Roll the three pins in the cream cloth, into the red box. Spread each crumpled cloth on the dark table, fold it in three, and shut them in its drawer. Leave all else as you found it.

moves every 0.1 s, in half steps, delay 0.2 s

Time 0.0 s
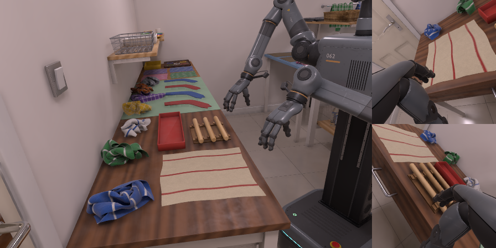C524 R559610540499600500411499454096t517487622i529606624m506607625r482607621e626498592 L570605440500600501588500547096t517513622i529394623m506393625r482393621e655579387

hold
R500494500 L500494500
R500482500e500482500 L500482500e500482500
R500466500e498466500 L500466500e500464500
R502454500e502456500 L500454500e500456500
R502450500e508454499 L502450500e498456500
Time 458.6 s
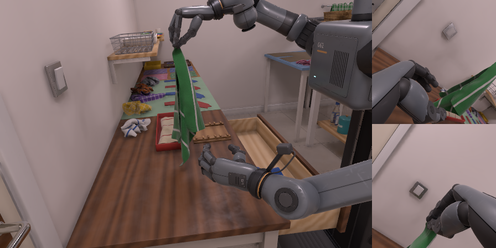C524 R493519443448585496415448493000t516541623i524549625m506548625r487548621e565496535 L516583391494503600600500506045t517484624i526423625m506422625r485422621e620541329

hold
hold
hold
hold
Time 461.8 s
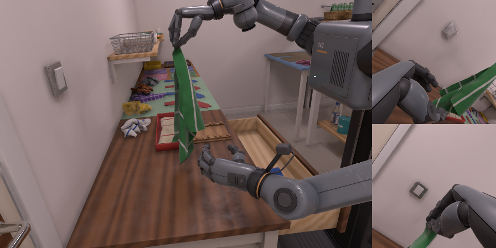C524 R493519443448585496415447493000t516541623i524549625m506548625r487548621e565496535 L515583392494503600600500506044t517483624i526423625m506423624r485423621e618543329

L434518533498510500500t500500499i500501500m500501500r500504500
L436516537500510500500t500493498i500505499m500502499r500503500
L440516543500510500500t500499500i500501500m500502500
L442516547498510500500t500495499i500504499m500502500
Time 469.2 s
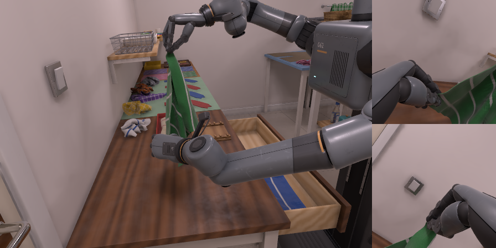C524 R486523452446584496416446493000t516541623i524549625m506548625r487548621e566500541 L479587416497544590599512498000t516460625i524446626m506445628r487452621e587548344

R485518515 L500474464473488511500
R485518515498500502500 L500472464473488511500
R485522513 L498470466473488511500
R485522511 L497468468471488511500
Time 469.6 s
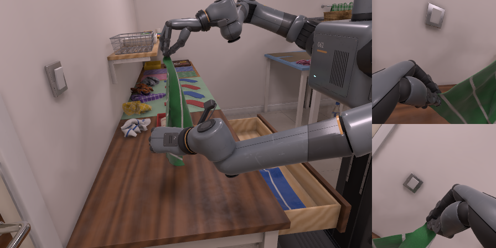C524 R484526455446584496416445493000t516541623i524549625m506548625r487548621e566501543 L479582409486558580598519503000t516460625i524446626m506445628r487452621e591540340

R485522511 L497468468471488511500
R486524509500500502500 L497466470473488511500
R486526505 L499466472474488509500
R486526503 L499468474474488509500
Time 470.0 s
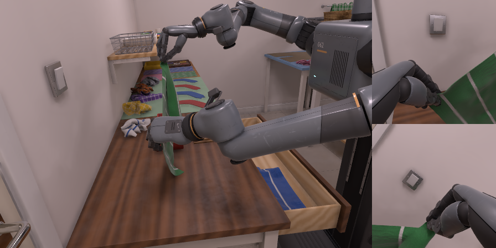C524 R480531458445583496417445494000t516541623i524549625m506548625r487548621e566505545 L477575400472573562595529508000t516459625i524446626m506445628r487452621e594530337

R486524501 L497468476473488511500
R486524499500500502500e494508494 L497468476473488511500
R486524499 L499468478474490509500
R486524499 L499470480476490509500
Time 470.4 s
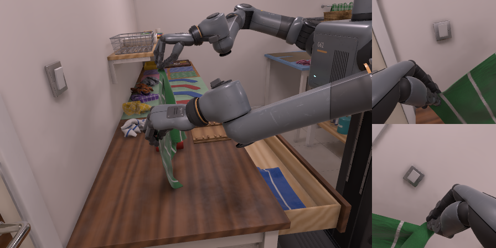C524 R477537458444583496417444494000t516541623i524549625m506548625r487548621e564508544 L477568394461581544592538510000t516459625i524446626m506445628r487452621e596518338

R488524499t502516494i499490496m500494497 L499470482476488509500
R488526499t503519492i499488495m500493496 L497470484476488509500
R488524499500500502500t503522491i499487494m500492496 L497470486478490507500
R488524501t503524489i499485493m500491495 L499472486480490507500
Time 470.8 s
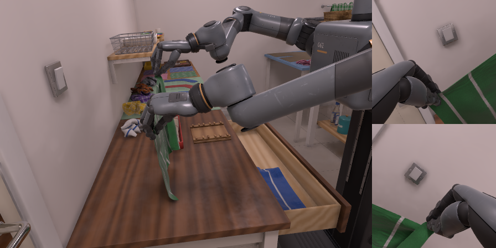C524 R474542458444583496418444494000t516541623i524549625m506549625r487548621e563510543 L476562389453585525588547509000t516459625i524446626m506445628r487452621e598510339

R490524502t504527488i499484493 L499472486480490507500
R490522502t504528487i499483492m500490494 L499474486482492507500t505468486
R490520502 L498476490482492507500e500484506
R490518502 L498480490484492507500e498482508
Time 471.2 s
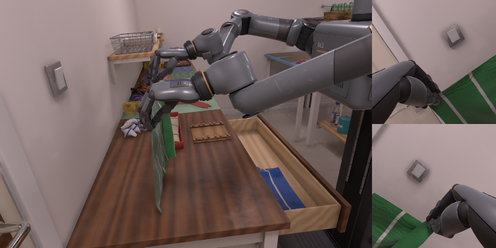C524 R471547457443582495418443494000t516541623i524550625m506549626r487548621e561514542 L475556386447584510585552508000t516459625i524446626m506445628r487452621e598506340

R494512504 L498486492e500490504
Le500500500
hold
Rt505525488
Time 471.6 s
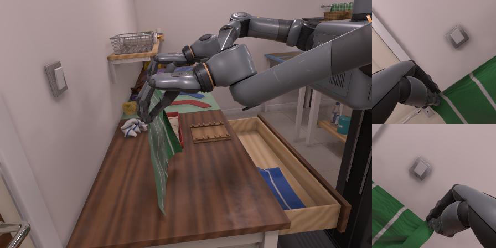C524 R469551456443582495418443494000t516543623i524551625m506551627r487548621e560516541 L475551384443582496582557506000t516459625i524446626m506445628r487452621e598503342

hold
hold
hold
hold
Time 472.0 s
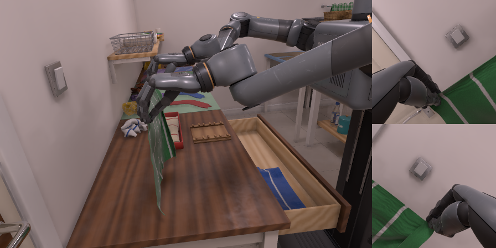C524 R470551456443582495418443494000t515544623i524550625m506552627r487548621e560516541 L475551384443582496582557506000t516459625i524446626m506445628r487452621e598503342

hold
hold
hold
hold
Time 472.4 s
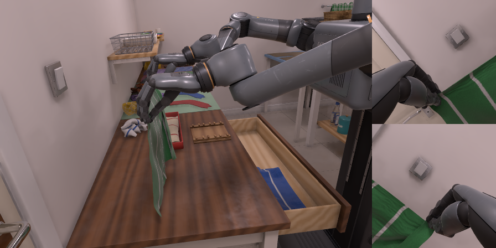C524 R470551456443582495418443494000t515544623i524550625m506552627r487548621e560516541 L475551384443582496582557506000t516459625i524446626m506445628r487452621e598503342

hold
hold
hold
hold
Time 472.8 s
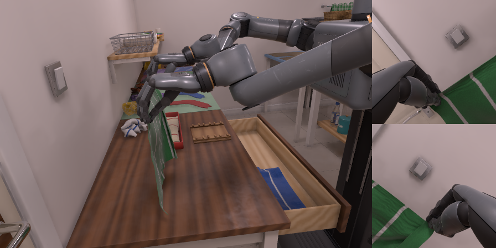C524 R470551456443582495418443494000t515544623i524550625m506552627r487548621e560516541 L475551384443582496582557506000t516459625i524446626m506445628r487452621e598503342

hold
hold
hold
hold
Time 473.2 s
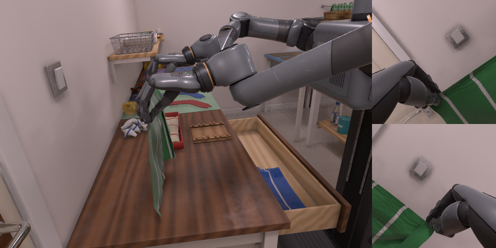C524 R470551456443582495418443494000t515544623i524550625m506552627r487548621e560516541 L475551384443582496582557506000t516459625i524446626m506445628r487452621e598503342

hold
hold
hold
hold
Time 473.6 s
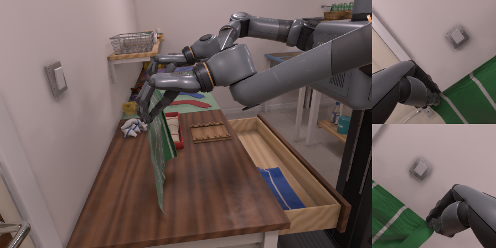C524 R470551456443582495418443494000t515544623i524550625m506552627r487548621e560516541 L475551384443582496582557506000t516459625i524446626m506445628r487452621e598503342

hold
hold
hold
hold
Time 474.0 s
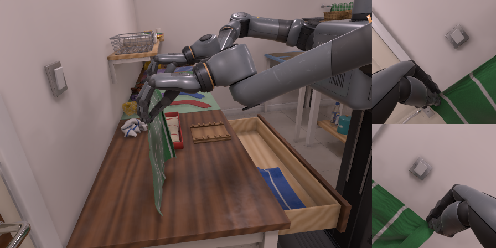C524 R470551456443582495418443494000t515544623i524550625m506552627r487548621e560516541 L475551384443582496582557506000t516459625i524446626m506445628r487452621e598503342

hold
hold
hold
R498500506506496500500
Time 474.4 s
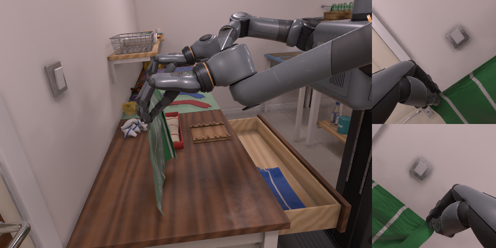C524 R470551456443582495418443494000t515544623i524550625m506552627r487548621e560516541 L475551384443582496582557506000t516459625i524446626m506445628r487452621e598503342

R498500504510488500500
R498500502514484501500e508486508
R498500502516482501500
R498498502516482499500
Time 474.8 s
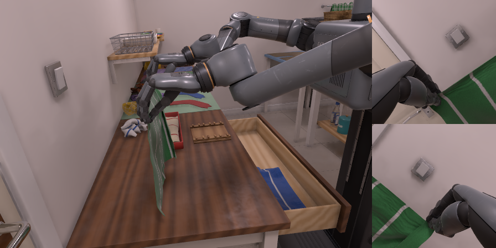C524 R469551456443582495419443488000t515544622i524550625m506552627r487548621e560515541 L475551384443582496582557506000t516459625i524446626m506445628r487452621e598503342

R498500502516480499500
R498500502516480499500
R500500502516478499500
R500498504516476499500
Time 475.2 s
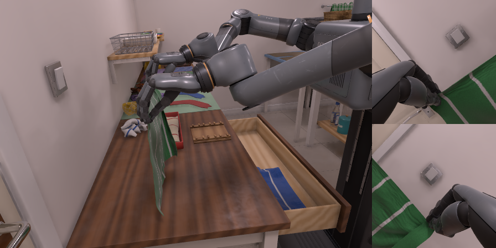C524 R469551455444583496422445471000t515544622i524550625m506552627r487548621e561513542 L475551384443582496582557506000t516459625i524446626m506445628r487452621e598503341

R498498504518474501500
R498498504518474501500
R500500504518474499500
R500500504518474499500
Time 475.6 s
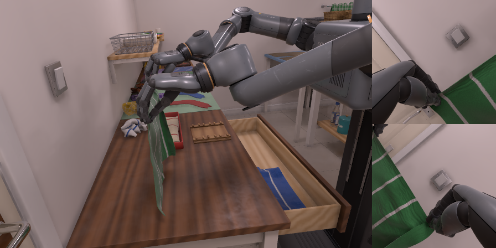C524 R469551455445583496428450451000t514545622i524549624m506553627r487548621e563510544 L475551383443582496582557506000t516459625i524446626m506445628r487452621e598503341

R500500504518472499500 L500500498
R500500504518472499500e511454484
R500498504518470499500
R500498504518470499500
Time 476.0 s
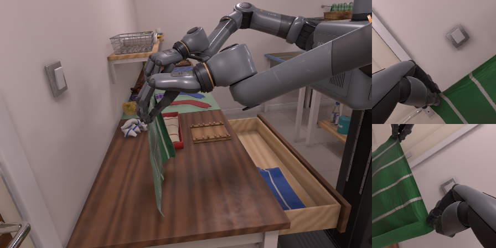C524 R469552455446584496440458432000t514545622i524548624m506553627r487548621e564506543 L475551383443582496582557506000t516459625i524446626m506445628r487452621e598503341

R500500502520470499500
R500500502520470497500
R498498504518470499500 L500500498500500500500
R498492506518470501500
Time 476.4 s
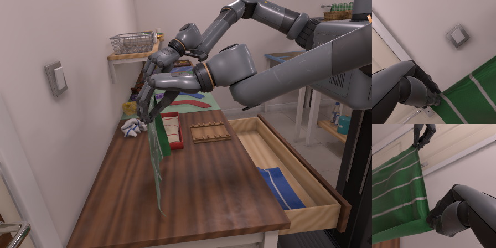C524 R469552455448585496457469415000t514545622i524548624m506553627r487548621e567494536 L475551383443582496582557506000t516459625i524446626m506445628r487452621e598503341

R498496506518470499500e505472440
R500496506518472497500e493498468
R500502508518472497500e487512485
R500504508518470497500e485518487
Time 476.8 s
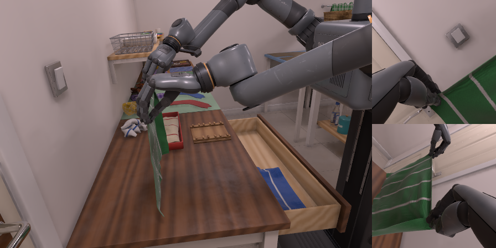C524 R469551455449586495478481404000t514545622i524548624m506553627r487548621e569483521 L475551383443582496582557506000t516459625i524446626m506445628r487452621e598503341

R500502506518470497500e485520487
R500502506516472497500
R500500506516472499500e482524489
R500502506516472499500
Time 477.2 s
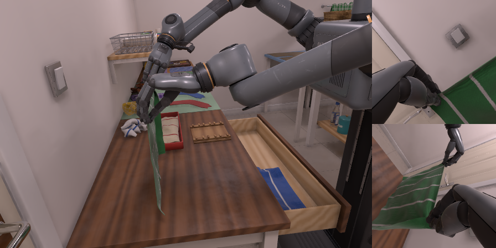C524 R469551455451587495497493400000t514545622i524548624m506553627r487548621e566486518 L475551383443582496582557506000t516459625i524446626m506445628r487452621e598503341

R500500508514474497500e480530491
R500500506514474497500e478534491
R498500506514474499500
R498500506514476499500e481536487
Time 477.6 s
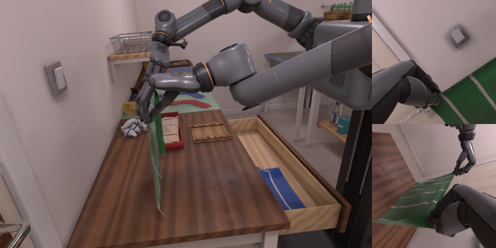C524 R469551456454588495520505402000t514545622i524548624m506553627r487548621e562491516 L475551383443582496582557506000t516459625i524446626m506445628r487452621e598503342

R500500506512478499500
R500502508512478499500e481538485
R498502508512480499500e479544481
R498502508510482496500e483546479
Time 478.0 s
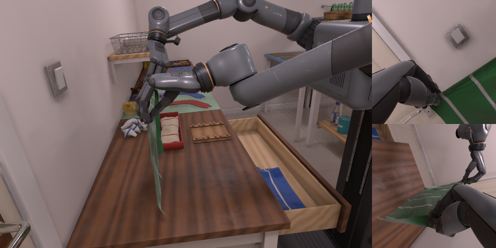C524 R469551456455589495537514408000t514545622i524548624m506554628r487548621e558498513 L475551383443582496582557506000t516459625i524446626m506445628r487452621e598503342

R498500508510484496500e487544475
R500500508506490498500e489530483
R500502506
hold
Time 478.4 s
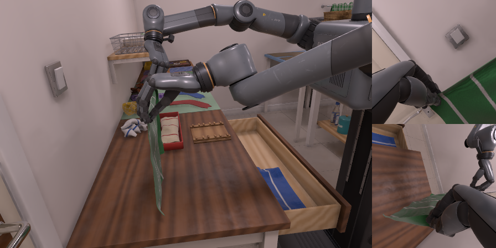C524 R469551457457590495550519416000t514546622i524548624m506554628r487548621e555508508 L475551384443582496582557505000t516459625i524446626m506445628r487452621e598503342

hold
hold
hold
hold
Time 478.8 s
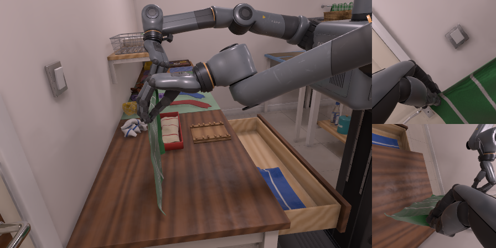C524 R469551457458590495552520417000t514546622i524548624m506554628r487548621e554509507 L475551384443582496582557505000t516459625i524446626m506445628r487452621e598503342

hold
R504514506504500500500 L502516500
R510530508e503490524 L506532504
R514536509504502500500e502492534 L510540504
R516538507e502494534 L514540505
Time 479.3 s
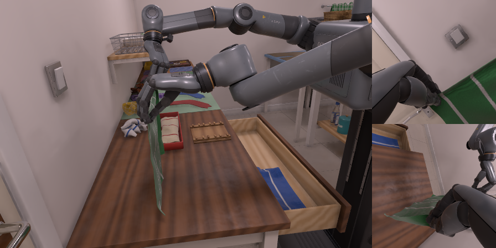C524 R469552457458591496552520417000t514546622i524548624m506554628r487548621e554509508 L475552384443582496582557505000t516459625i524446626m506445628r487452621e597504342

R522540505e504490534 L520540503502498500500
R528540505 L526542501
R534540506 L532542499
R538540506 L536542500
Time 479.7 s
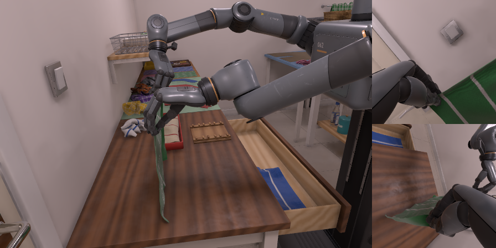C524 R472559458458591498551522417000t514546622i524548624m506554628r487548621e555507515 L477560385443582496582557506000t516459625i524446626m506445628r487452621e597507341

R542542504 L542542500
R546542504 L546544500500500498500
R550544504 L550544500
R552546506 L552546502
